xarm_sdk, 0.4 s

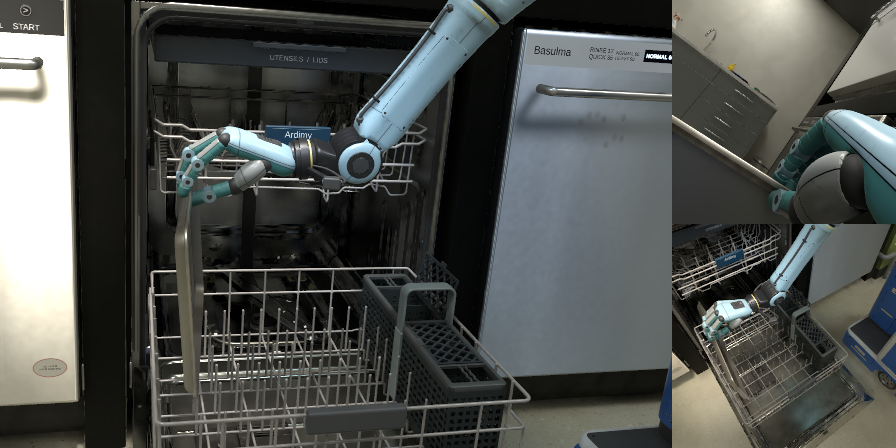R 434 956 424, 4 74 -67, 2 67 74, 0, tips 18 50 147, 24 66 148, 5 67 147, -15 68 144, -33 66 130. Camera -684 1037 725, 92 -26 -29, -24 -97 8
arm.set_servo_cartesian([433.7, 955.7, 424.2, 132.0, 0.6, 177.7])
arm.set_gripper_position(0)
arm.move_thumb(18.3, 49.8, 147.2)
arm.move_index(24.4, 66.4, 148.4)
arm.move_middle(5.2, 66.9, 147.5)
arm.move_ring(-14.7, 67.9, 143.6)
arm.move_little(-33.1, 65.9, 130.2)

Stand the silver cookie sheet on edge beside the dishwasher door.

arm.set_servo_cartesian([433.8, 973.8, 425.9, 122.9, 1.2, 180.8])
arm.move_thumb(21.0, 74.8, 136.0)
arm.move_index(23.8, 55.0, 144.1)
arm.move_middle(5.3, 63.4, 145.9)
arm.move_ring(-14.5, 66.6, 143.1)
arm.move_little(-33.1, 65.7, 130.1)
